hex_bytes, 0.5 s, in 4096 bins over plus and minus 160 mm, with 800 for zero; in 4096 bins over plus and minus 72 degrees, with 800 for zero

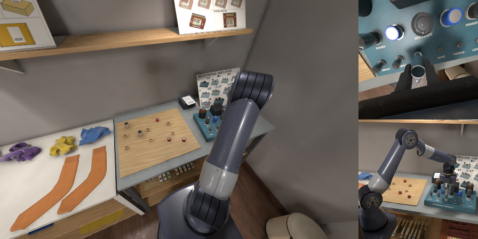R 318 579 561, 0 100 0, 94 0 35, 27. Base. Camera 1567, 0 72 70, 100 0 0

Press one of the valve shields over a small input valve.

8027FA996800800800DB3800800800
